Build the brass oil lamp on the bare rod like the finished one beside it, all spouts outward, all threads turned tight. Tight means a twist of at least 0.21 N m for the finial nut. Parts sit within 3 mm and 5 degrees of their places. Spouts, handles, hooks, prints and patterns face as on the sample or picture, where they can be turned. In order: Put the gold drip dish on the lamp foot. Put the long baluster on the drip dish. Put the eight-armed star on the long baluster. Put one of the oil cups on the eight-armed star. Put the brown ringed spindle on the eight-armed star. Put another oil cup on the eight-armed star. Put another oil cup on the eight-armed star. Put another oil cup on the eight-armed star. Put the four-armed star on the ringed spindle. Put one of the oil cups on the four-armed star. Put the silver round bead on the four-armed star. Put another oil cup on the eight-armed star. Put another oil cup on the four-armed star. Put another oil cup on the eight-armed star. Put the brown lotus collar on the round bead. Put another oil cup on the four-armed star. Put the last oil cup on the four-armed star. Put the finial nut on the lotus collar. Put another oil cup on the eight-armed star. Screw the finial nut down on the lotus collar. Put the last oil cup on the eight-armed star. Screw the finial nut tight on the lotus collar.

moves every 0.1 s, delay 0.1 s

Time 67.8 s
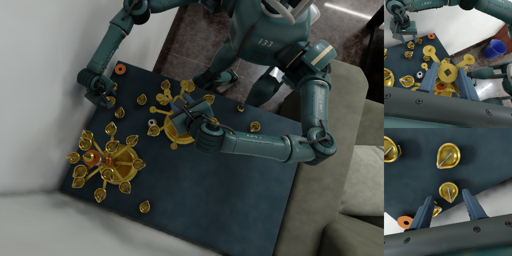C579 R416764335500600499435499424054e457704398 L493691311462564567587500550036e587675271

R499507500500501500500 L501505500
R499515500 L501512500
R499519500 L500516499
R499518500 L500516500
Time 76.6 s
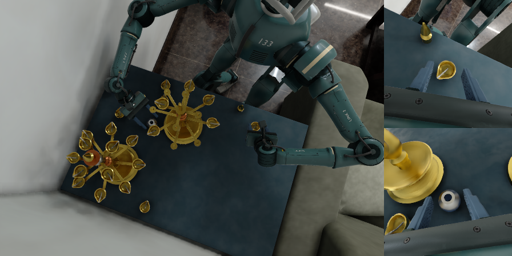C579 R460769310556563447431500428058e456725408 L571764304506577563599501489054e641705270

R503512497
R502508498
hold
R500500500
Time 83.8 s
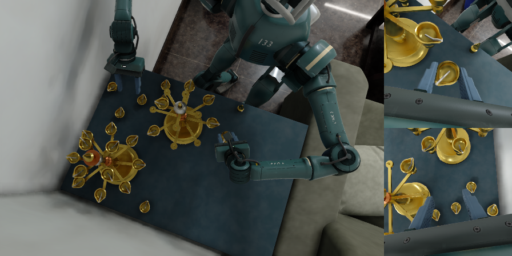C579 R446721329489585448403502523054e456683432 L532738290491576564599501513039e615696263

R456546518511527496500 L447473485499491500500
R459546523510526496500e497507492 L445476489499491500500e453487507
R465544530507522496500e497510502 L442482492500491501500e450489510
R470543535504517497500e497514512 L441490494500492501500
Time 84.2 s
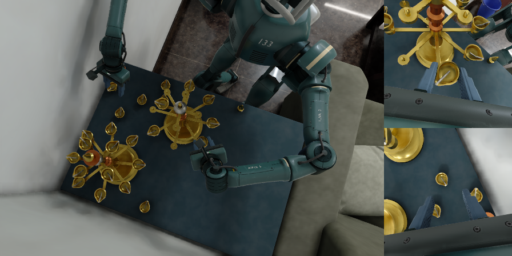C579 R427742337478592468419501559054e454687427 L509727284484576563597500525039e595690264

R476542535502509498500 L446501497499493500500
R483538530 L456510499499494500500
R490531520 L473517499500496501500
R496522508 L488518499500498501500
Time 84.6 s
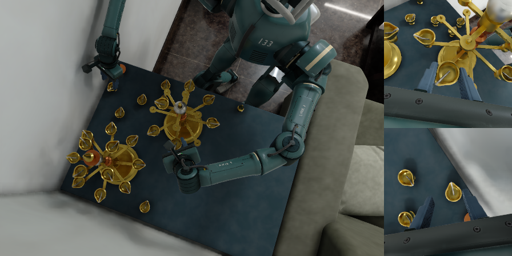C579 R418759352478594473427502569054e453694434 L487727284478576561594501534039e573690271

R499511502 L497512499
L500504500
hold
hold
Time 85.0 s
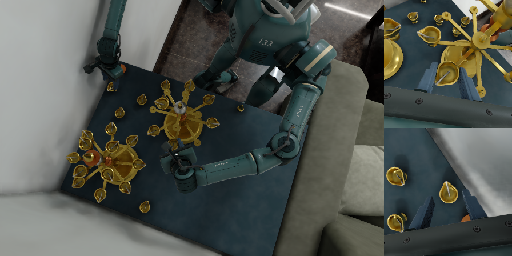C579 R417764353478594473427502568054e453696436 L486731284476576560594501535039e571693272

R499507499500501500500 L500505499
R499515498 L500509499
R499519498501501500500 L500511499
R498517498 L500509500
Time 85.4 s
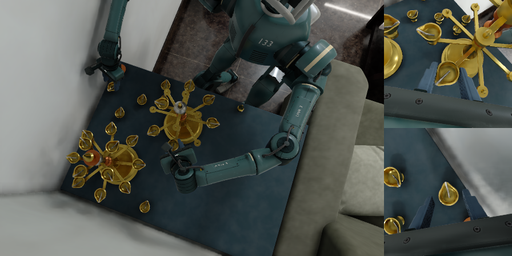C579 R417768352477594474428502569054e453697435 L486734283476576560594501535039e571694271

R499515498 L500506500
R499512498
R500508500
hold
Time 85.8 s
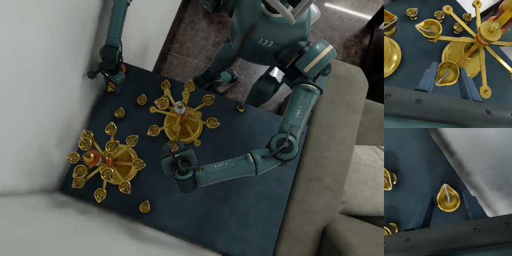C579 R416774351477594475428501569054e452700432 L486736283476576560594501535039e571695271

R500500500
hold
R499499500500500500460 L500500500500500499515
R500499500500500500460
R500500500500500500460
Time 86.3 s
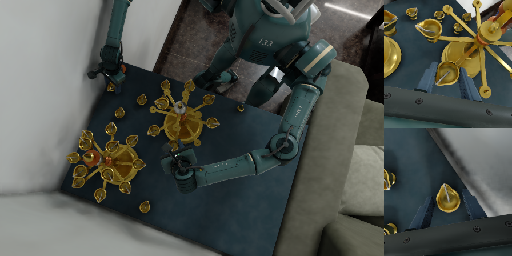C579 R416774352477594475428501569049e452700432 L486736283477576560594501535044e571695271

R500500500500500500460
hold
Le500506499
Le500513498
